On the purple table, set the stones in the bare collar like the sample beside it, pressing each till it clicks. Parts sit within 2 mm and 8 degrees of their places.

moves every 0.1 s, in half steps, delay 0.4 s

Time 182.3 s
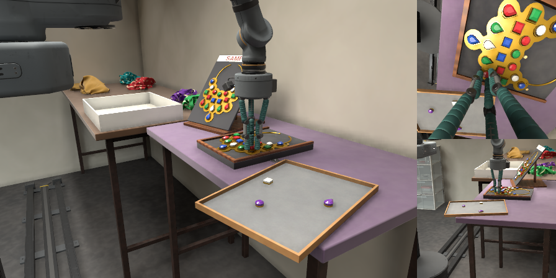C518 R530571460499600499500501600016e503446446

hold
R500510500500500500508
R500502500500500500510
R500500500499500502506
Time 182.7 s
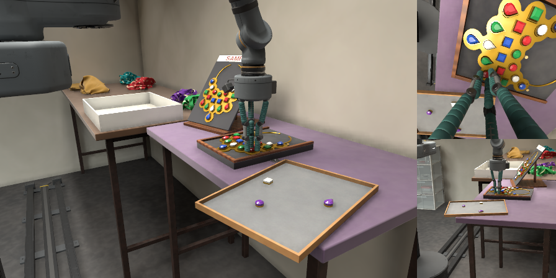C518 R530571460500600499500501600016e504447446

hold
hold
hold
hold
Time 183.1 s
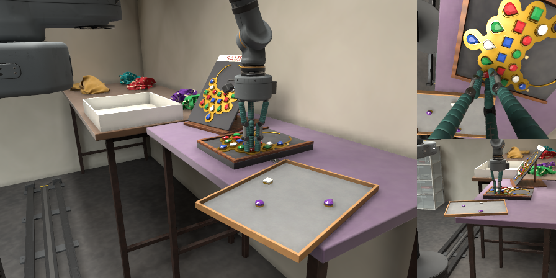C518 R530572460500600499500501600023e504447446

hold
hold
hold
hold
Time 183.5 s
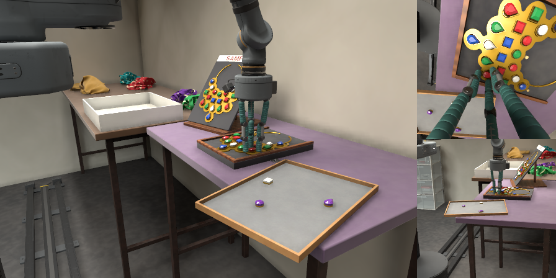C518 R530571460499600499500501600027e504447446

R501490498
R500480491500500500511
R495478472500498500500
R489482450500494500500
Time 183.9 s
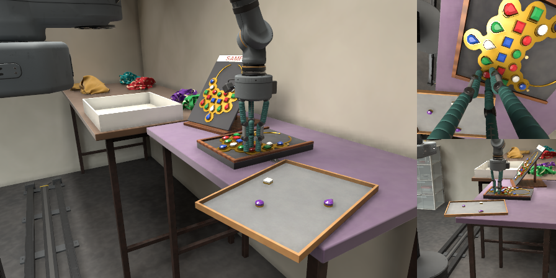C518 R530571460499600499500501600023e504447446

R487486425500494500500
R483490403500494500500
R479496393500494500500
R477498392500492500500
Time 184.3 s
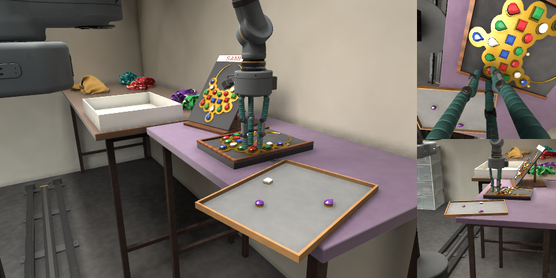C518 R529567454500600499498501600034e503442442

R479500393499492502500
R482500396499494502500
R483500412499494502500
R487500429
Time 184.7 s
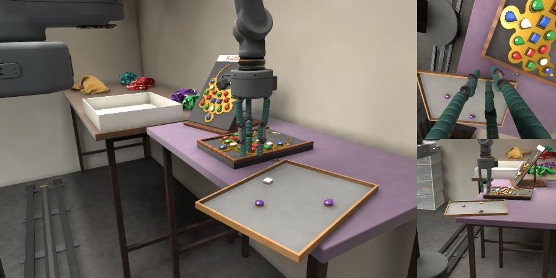C518 R525566435501600499494501600034e506437431

R489500439500496500500
R491500440500496500500
R489502434499496502500e494502449
R487504429497496501500e487508449
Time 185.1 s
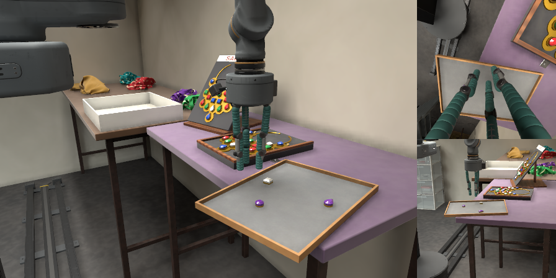C518 R521566413500600500488500599034e510434412

R483508423498494499500
R486514407498494499500
R484518401500492500500
R485518409499492502500
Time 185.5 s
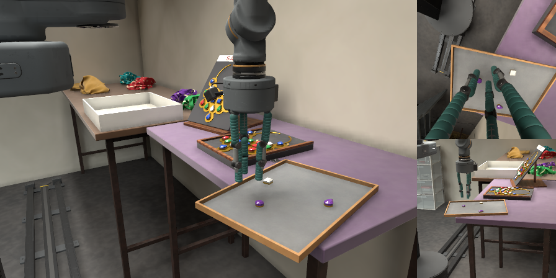C518 R518567400500600500486500599034e511434403

R488514432497494501500
R492510457498494499500
R495504476
R499502487500498500500
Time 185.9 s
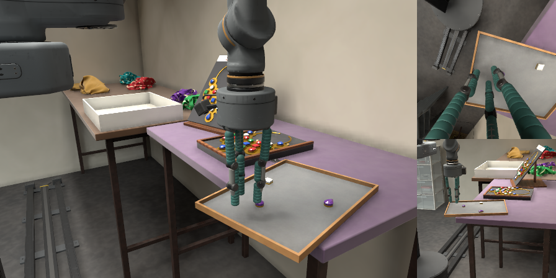C518 R514570379500600500480500598034e507438382

hold
hold
hold
hold
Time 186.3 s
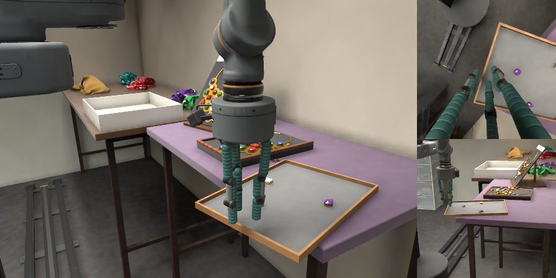C518 R513571372500600500477500597034e505439377

hold
R500514500
R500526500
R499524502
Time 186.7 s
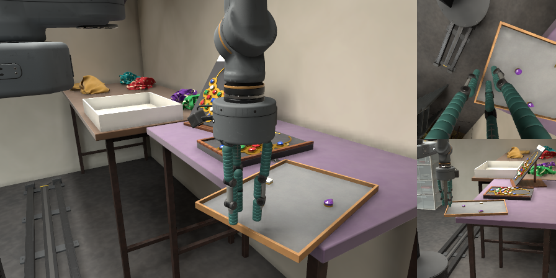C518 R513572372500600500477500597034e506439376

R500514500
hold
hold
hold
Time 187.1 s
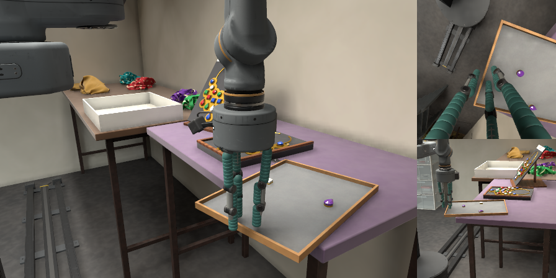C518 R513576372500600500477500597034e506443377

R500500500498500499475
hold
hold
hold
hold
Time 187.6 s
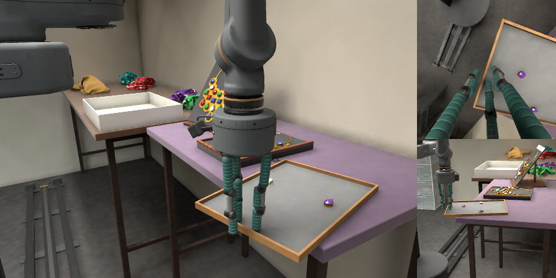C518 R513576372500600500477500597034e505444377

hold
hold
R502500501500500500496
hold
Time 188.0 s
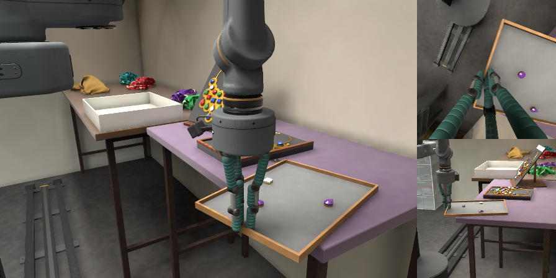C518 R513576372500600499477501597012e505444377

hold
hold
hold
hold
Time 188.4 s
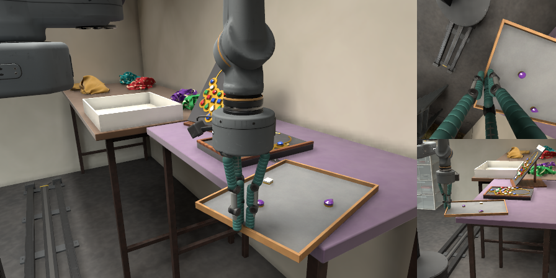C518 R513576372500600499477501597011e505444378

R507500505
R513500510
R521500516
R528500521
R536500527
R540500528
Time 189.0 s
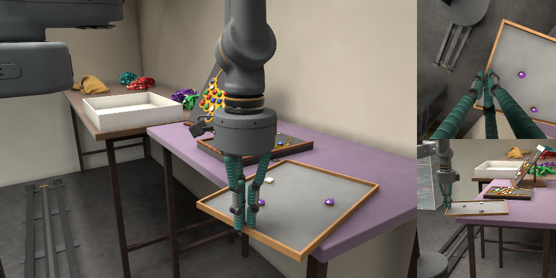C518 R514576373500600499477501597011e505444378

R535500524
R527500518
R521500516
R521500516
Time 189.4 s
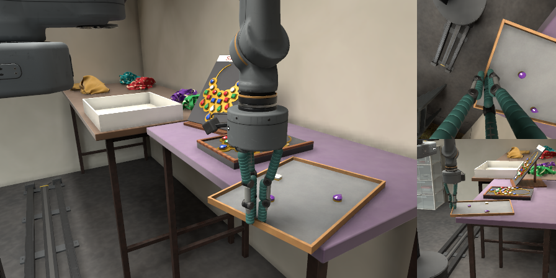C518 R521576378500600499477501597011e513444382

R521500516
R534500523e508504512
R548500534502498501500e508508523
R560500548e505512533
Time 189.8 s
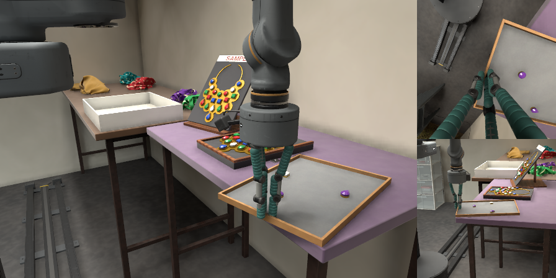C518 R526576382500600499477501597011e517444385

R559500554
R552500542501500498500
R546500535
R540500528
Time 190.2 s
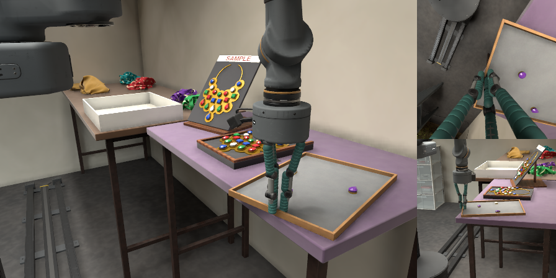C518 R533576386500600499477501597011e518445387

R535500526
R528500521
R520500513
R513500506
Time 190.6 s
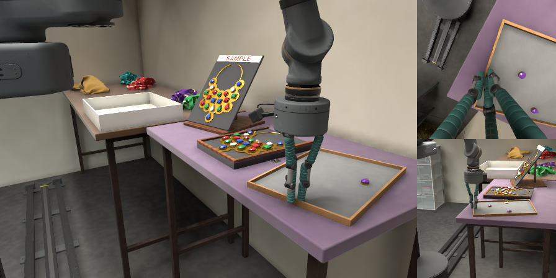C518 R545576396499600500476500597011e520449395

hold
R502500501
hold
R500500500500500500517
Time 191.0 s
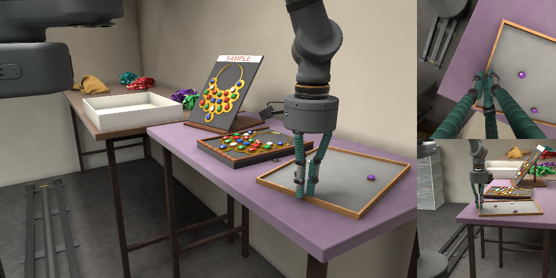C518 R549576399499600500476500597011e520451397

hold
hold
hold
hold
R500488500
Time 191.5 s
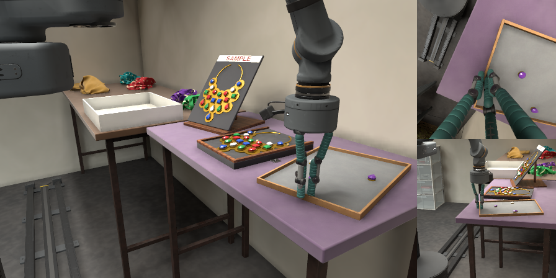C518 R549576399500600500476500597012e520451397

R500468500500500500540
R494458499500500500540
R483458499500500500540
R468452497500500500540
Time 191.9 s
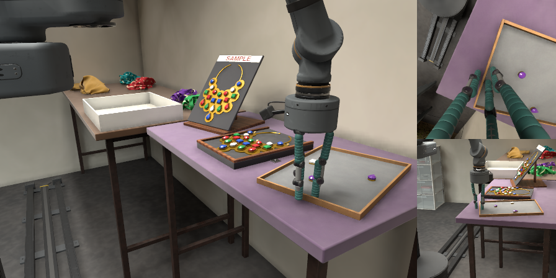C518 R549576399500600500476500597028e520451397

R453442497500500500540
R441436496
R434434496
R431434494
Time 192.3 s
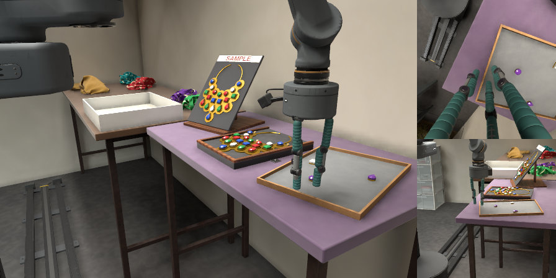C518 R547567399500600500476500597045e516441397

R426436494
R428442495
R436450496
R451464498
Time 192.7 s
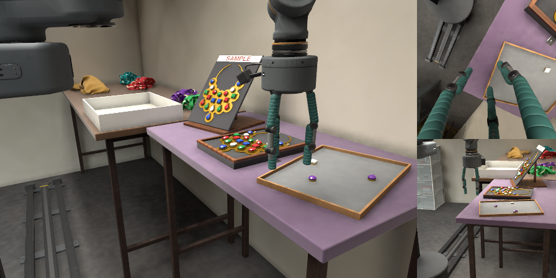C518 R536555398501600500476500597076e509428396

R468476499
R485488500
hold
hold
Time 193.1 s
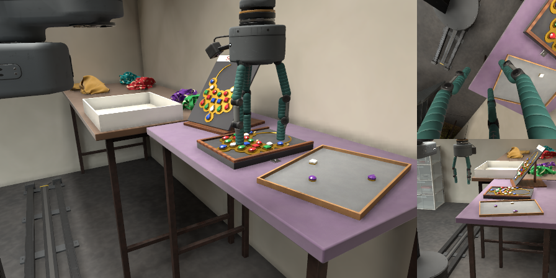C518 R520541397501600500476500597080e493413395

hold
R500500500
hold
hold
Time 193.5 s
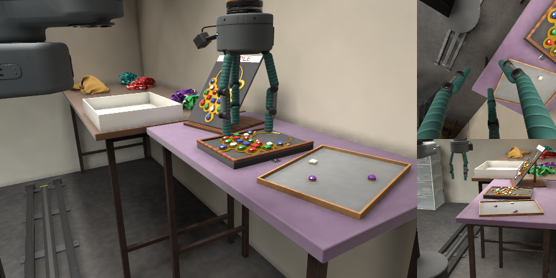C518 R517539397500600500476500597080e491412395

hold
hold
hold
hold
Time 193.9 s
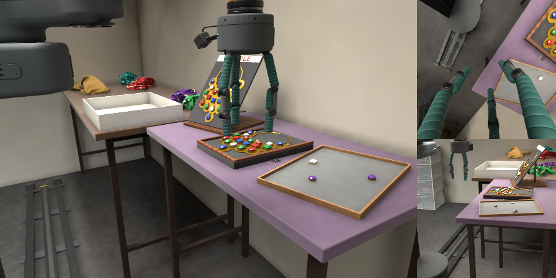C518 R517539397500600500476500597080e491412395

hold
hold
hold
hold
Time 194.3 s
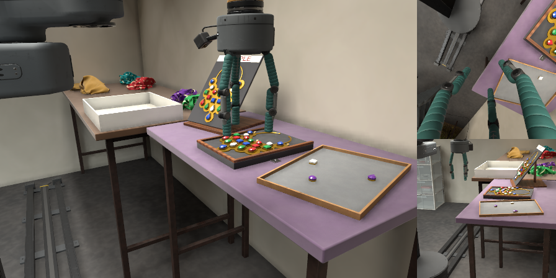C518 R517539397500600500476500597080e491412395

done
